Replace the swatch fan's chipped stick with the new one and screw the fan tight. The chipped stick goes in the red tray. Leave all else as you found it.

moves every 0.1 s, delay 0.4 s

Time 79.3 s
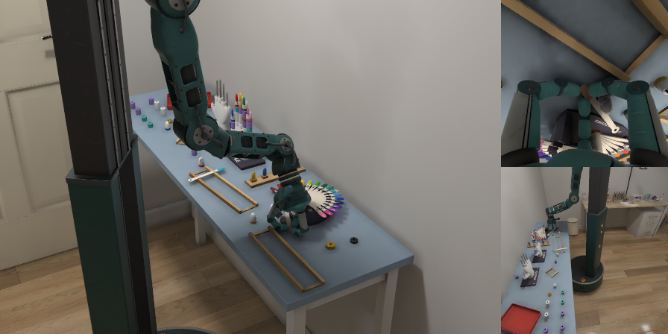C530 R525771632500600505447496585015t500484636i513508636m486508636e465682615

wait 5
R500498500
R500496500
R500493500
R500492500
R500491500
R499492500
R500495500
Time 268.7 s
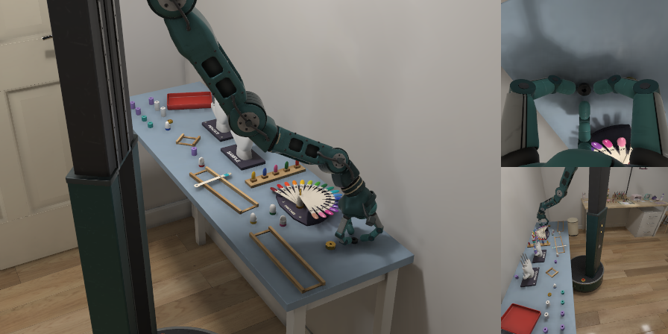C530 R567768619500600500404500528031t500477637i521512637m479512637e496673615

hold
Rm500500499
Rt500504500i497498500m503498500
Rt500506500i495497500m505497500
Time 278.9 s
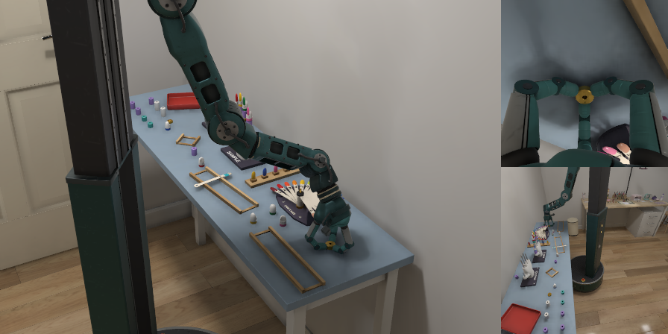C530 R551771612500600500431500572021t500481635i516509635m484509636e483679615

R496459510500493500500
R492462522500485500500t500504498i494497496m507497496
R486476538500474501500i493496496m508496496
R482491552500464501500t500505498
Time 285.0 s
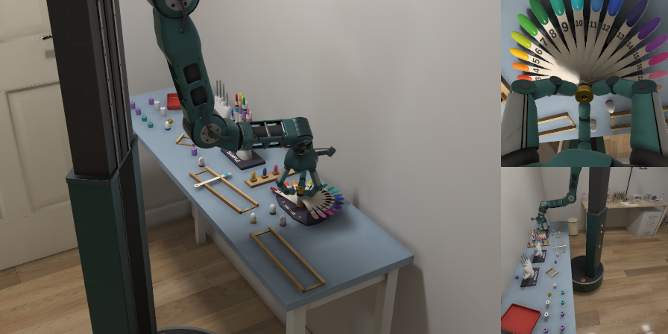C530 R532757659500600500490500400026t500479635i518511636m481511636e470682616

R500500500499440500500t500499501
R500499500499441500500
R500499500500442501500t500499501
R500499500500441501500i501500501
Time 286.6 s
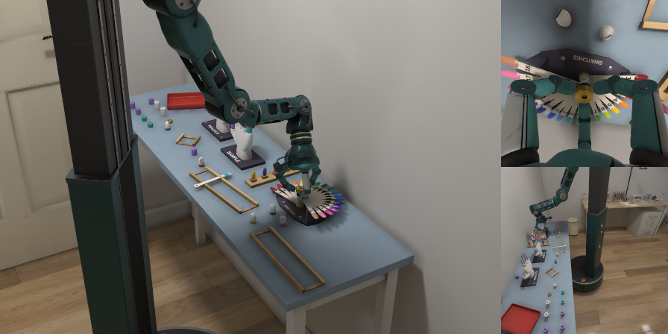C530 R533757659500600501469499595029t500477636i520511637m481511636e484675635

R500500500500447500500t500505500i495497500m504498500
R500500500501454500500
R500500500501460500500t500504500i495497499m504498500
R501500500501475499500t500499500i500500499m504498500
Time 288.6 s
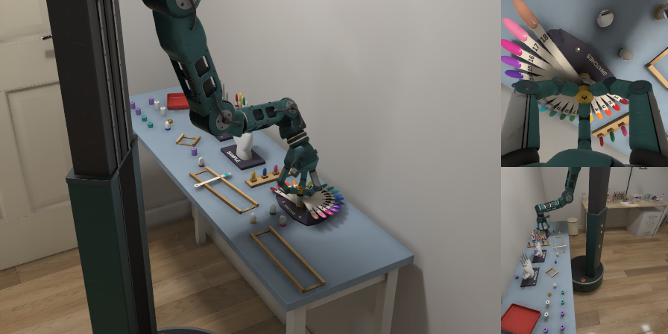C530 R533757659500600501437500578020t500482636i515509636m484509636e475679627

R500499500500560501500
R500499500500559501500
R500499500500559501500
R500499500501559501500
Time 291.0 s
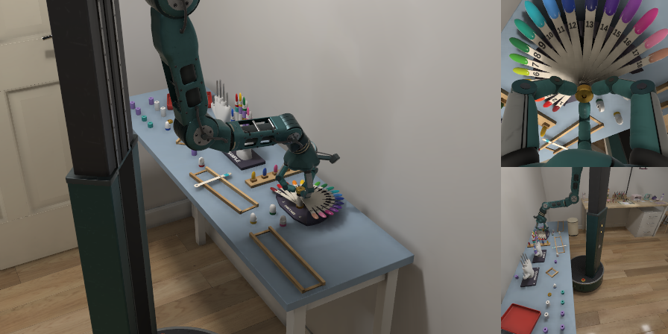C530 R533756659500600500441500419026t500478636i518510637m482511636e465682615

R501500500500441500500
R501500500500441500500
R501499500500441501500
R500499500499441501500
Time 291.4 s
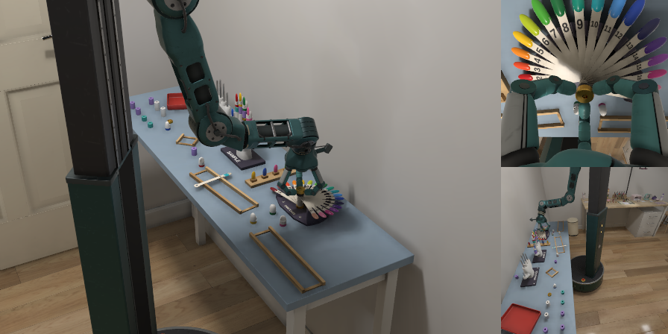C530 R533757659500600500501500400028t500478636i519511636m481511636e474681617

R500500500499440500500
R500500500500441500500
R500499501500441501500
R500499501499441500500
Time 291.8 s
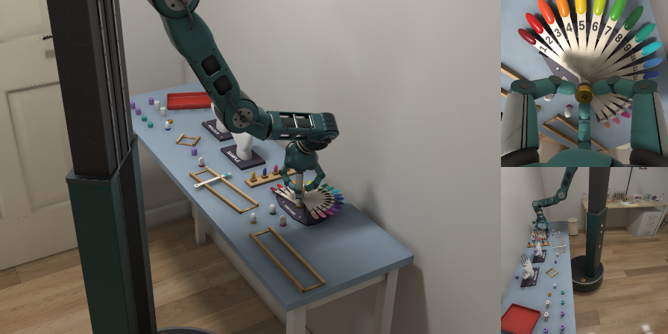C530 R533757659501600500585500447028t500477636i519511636m481511636e489675624

R500499501499441500500
R499500500500441500500
R499500500500441500500
R499500500500441500500
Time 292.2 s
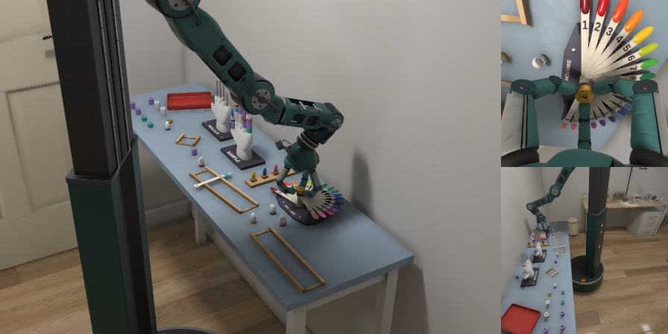C530 R533757659500600501595500532028t500477636i519511636m481511636e499668634

R500500500500441499500
R499500499500441499500
R499500499500441499500
R499500500500441499500
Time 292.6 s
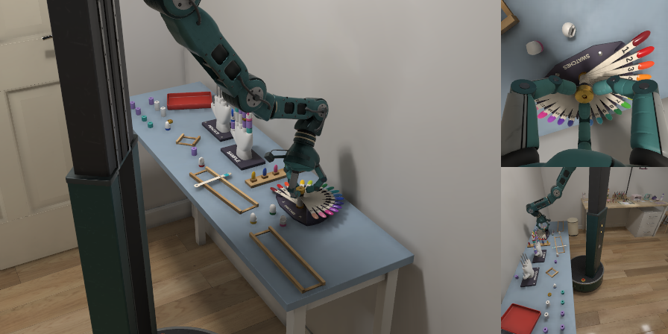C530 R533757659500600501535500594028t500477636i519511636m481511636e494669639

R499500500500442500500
R500501499500441500500
R500501499500441499500t500502500i499499500m501499500
R499500500500447499500t500505500i496498500m504498500
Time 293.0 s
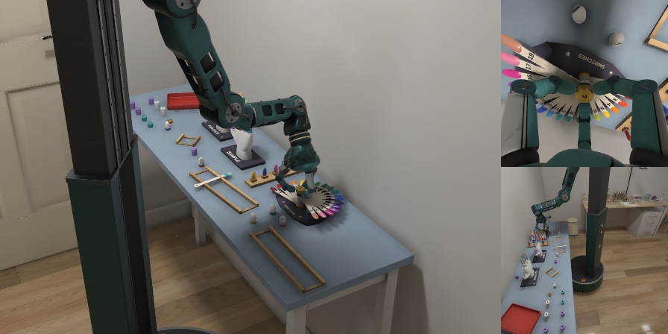C530 R533757659500600501449499586028t500477636i519511636m481511636e480677632

R500500500501454499500
R500500500501460500500t500504500i496498500m504498500
R500500500501475500500t500499500i501500500m504498500
Rt500502498i495497497m504497497
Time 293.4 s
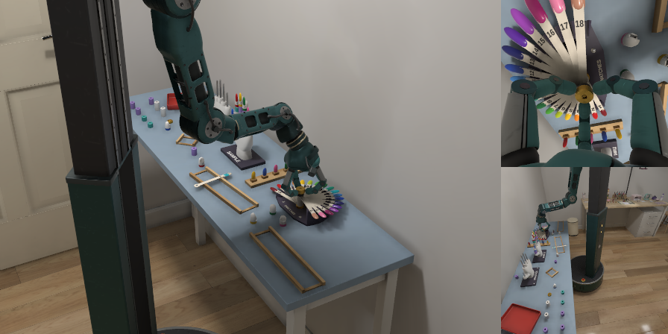C530 R533757659500600499401500516027t500478636i519511636m481511636e469681621

Rt500506495i490494493m509495493
hold
Ri491495494
hold
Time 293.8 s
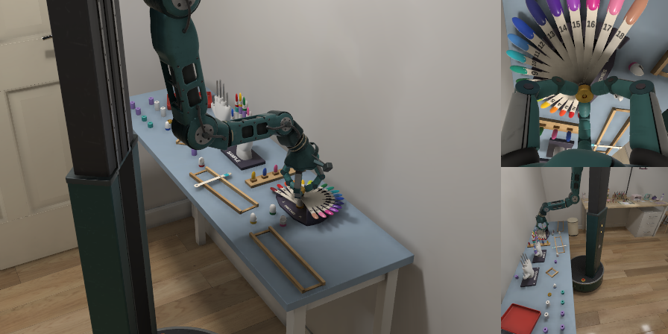C530 R533756659500600500405500470022t500480637i517510637m484509637e464682616

R500499500500503500500
R500500500500518500500
R500500500499534500500
R500500500499545500500t500506497
R500500500500552500500t500507496i490494493m510494493
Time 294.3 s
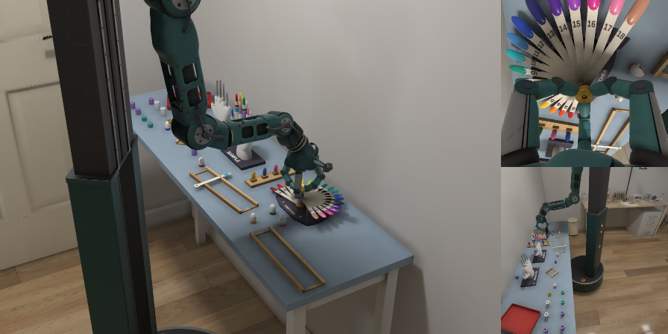C530 R533757659500600500405500470020t500481635i516509636m485509636e464683616

R500500500500557500500t500508495i489493492m511493492
R500500500500559500500i488493492
R500499500500560500500
R500499500500560500500i489493492
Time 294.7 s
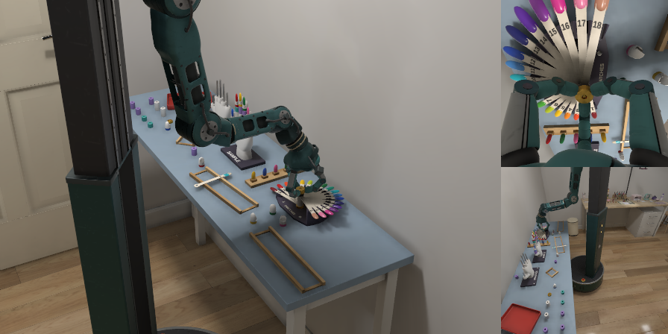C530 R533757659500600500401500513020t500481635i516509636m485509636e467682619

R500500500500559501500
R500499500500559501500
R500499500500559501500
R500499500500559501500
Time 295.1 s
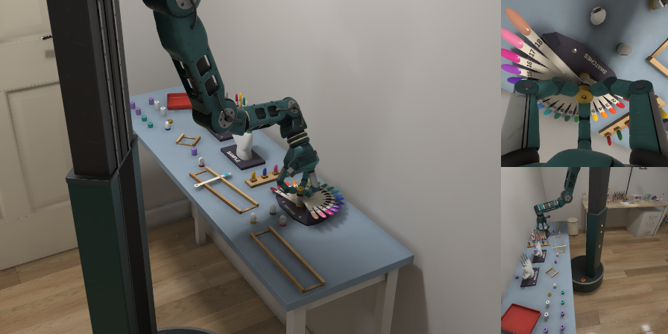C530 R533757659500600501446499584020t500481635i516509636m485509636e478678630

R500499500500559501500
R500499500500559500500
R500499500500559500500
R500499500500559500500
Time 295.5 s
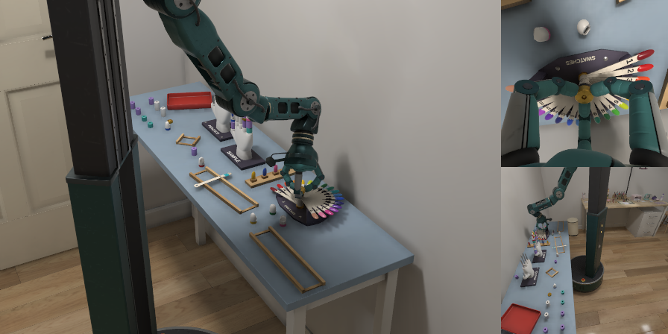C530 R533757659500600501521499598020t500481635i516509636m484509636e492670638

R500499500500559500500
R500499500501559500500
R500499500501559500500
R500499500501558500500
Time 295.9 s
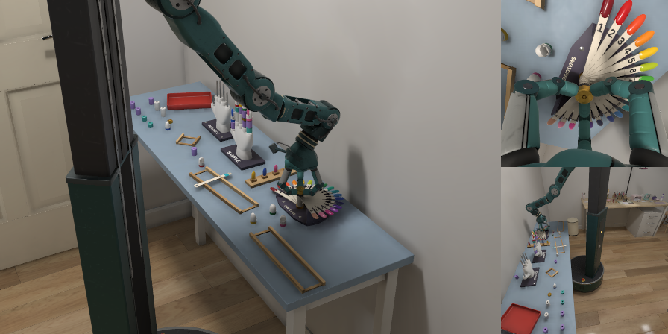C530 R533757659501600500593499536020t500481635i516509636m484509636e499667635

R500500500501559500500
R500500500501559500500
R500499500500559500500
R500499500500559500500
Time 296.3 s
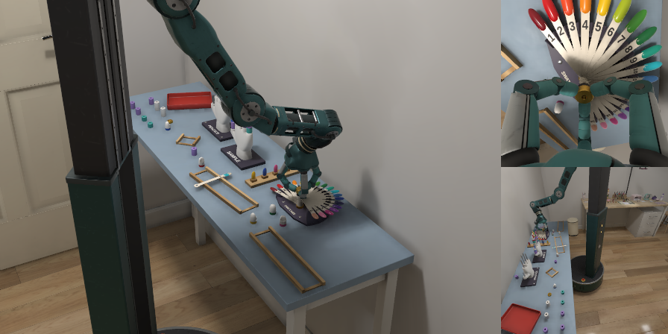C530 R533757659500600499587499450020t500481635i516509636m485509636e492674626

R500499500500556499500t500505497i493495495m507495495
R500499500500550499500t500501499i499499499m501499499
R500499500500545499500t500499500i501500500m499500500
R500500500501533499500t500498500i501501500m499501500
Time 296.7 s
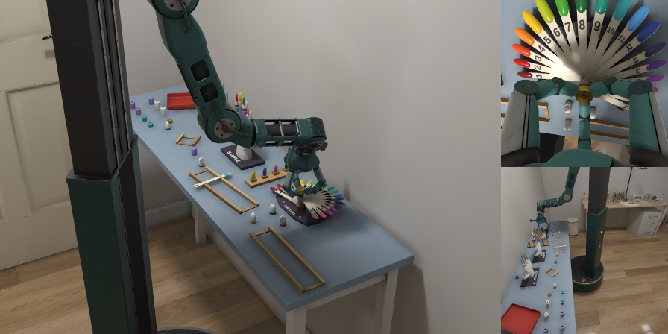C530 R533757659500600499516500401020t500481635i516509636m485509636e477680618

R499500501501516500500t500498500i502501500m499501500
R499500500500494500500t500497500
R500501500499473500500t500498500i502501500m499501500
R500501500500460500500
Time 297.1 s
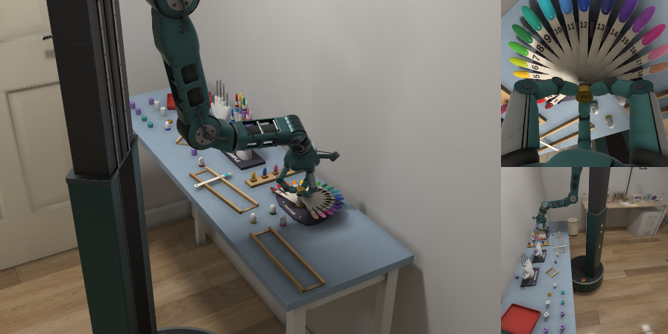C530 R533757659500600499443499418022t500481636i516510636m483510636e466682615

R500500500500451501500m498501500
R500500500500445500500
R501500500500442500500t500500501
R501500500500441501500
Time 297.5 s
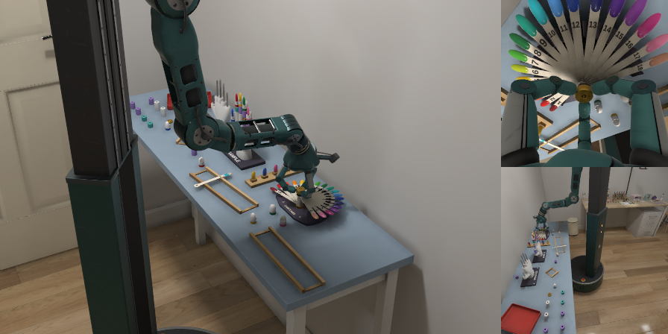C530 R533757659500600500441500419026t500478636i518510636m482510636e466682615

R501499500500440501500
R501499500500440500500
R500500500500441500500
R500500500499441501500
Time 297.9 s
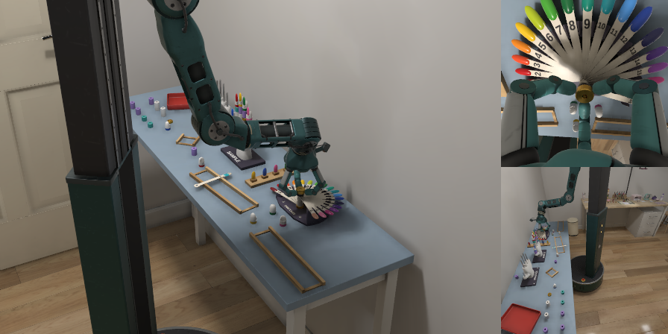C530 R533757659501600500523499403028t500477636i519511636m481511636e478680618

R500499501499441501500
R500499501500441500500
R500500500500441500500
R499500500499441500500
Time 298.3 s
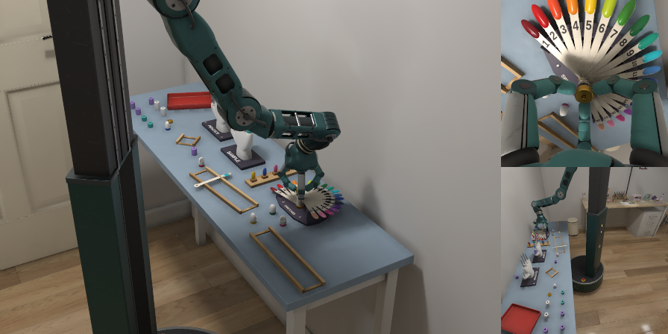C530 R533757659501600501590499457028t500478637i519511636m480511636e493673626

R499499501499441500500
R499500501500441500500
R500500500500441500500
R500500499500441499500
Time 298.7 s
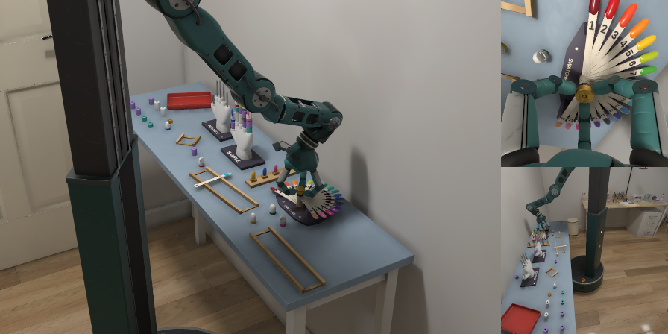C530 R533757659500600501591500542028t500478637i519511636m480511636e499667636

R500500500500441499500
R499500500500441500500
R499500499500441500500
R499500499500441499500
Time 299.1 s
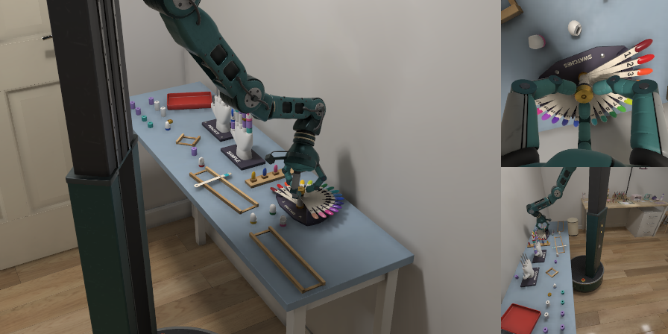C530 R533757659500600501524500597028t500478637i519511636m480511636e491670638

R499500499500441499500
R499500500500442500500t500502500i499499500m501499500
R500501500501447500500t500505500i496498500m504498500
R500500500501454499500t500505500
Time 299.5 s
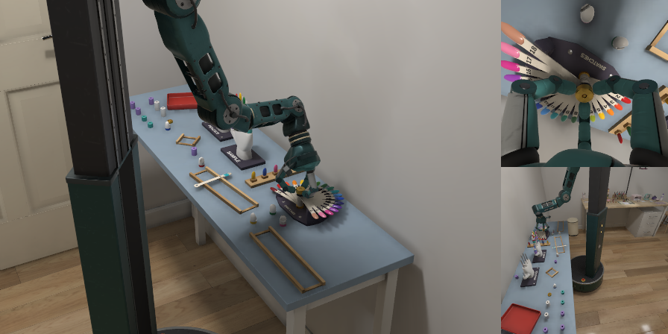C530 R533757659499600500440499580028t500478637i519511636m480511636e477678630

R500500499501460499500t500504500i496498500m504498500
R500500500501476500500t500499499i501500500m504498500
R500500500500491500500t500501498i497498498m502499498
Rt500505496i492496495m507496495
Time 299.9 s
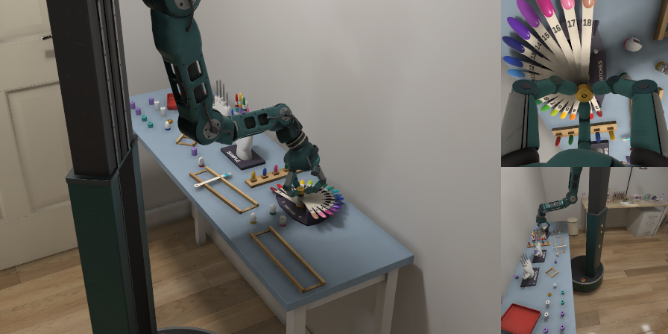C530 R533757659499600500400499507026t500479637i518511636m481511636e467682619

Rt500508495i489494493m509495493
Rt500507496
Rm508495495
R500500500500503500500t500506497i491495494
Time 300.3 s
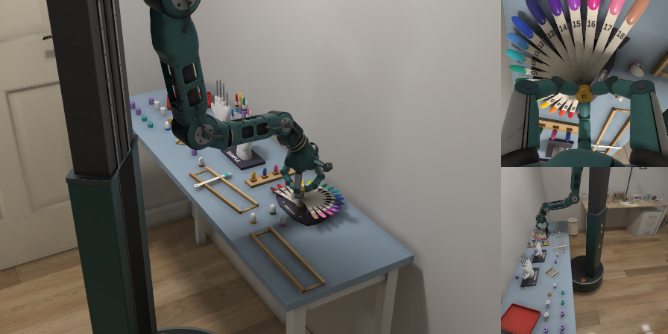C530 R533757659500600500405500469023t500480637i518510637m484509637e464682616

R500500500500519500500
R500500500500535500500
R500500500500544500500t500507496i491494494m509495494
R500500500500552500500t500508496i490494493m510494493
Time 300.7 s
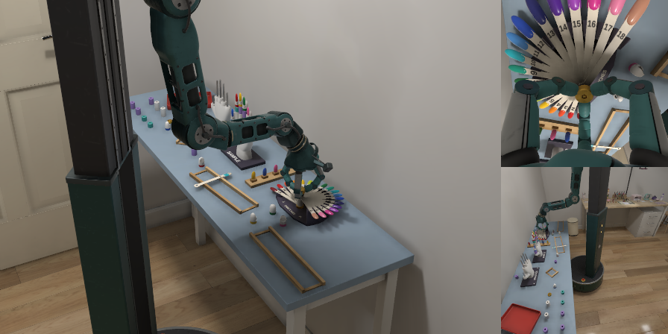C530 R533757659500600500405500469020t500481636i516509636m484509636e464683616

R500500500500557500500t500509495i488493492m511493492
R500500500500560500500i488493491
R500500500500560500500m512493491
R500500500499559501500
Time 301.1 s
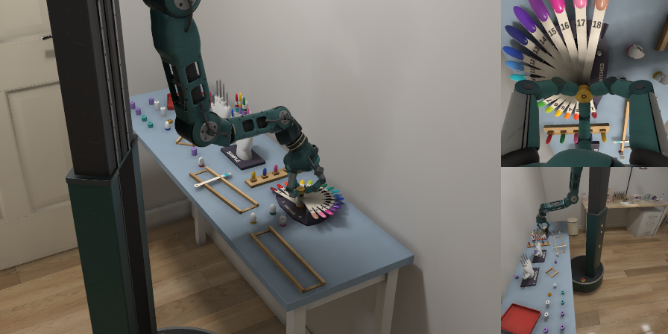C530 R533757659500600500401500513020t500481636i516509636m484509636e467682619

R500500500500559501500
R500500500500559501500
R500500500500559501500
R500500500500559500500
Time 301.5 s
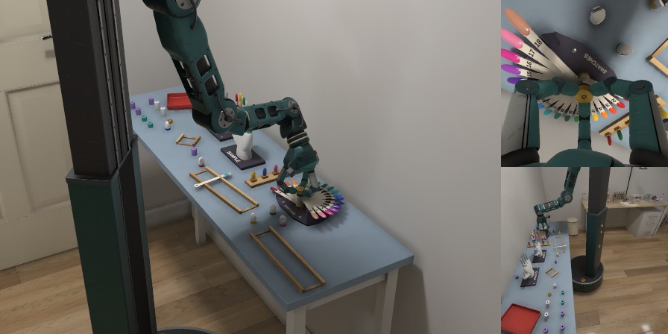C530 R533757659501600501446500584020t500482636i516509636m484509636e478678630

R500500500500559500500
R500500500500559501500
R500500500500559501500
R500500500500559500500
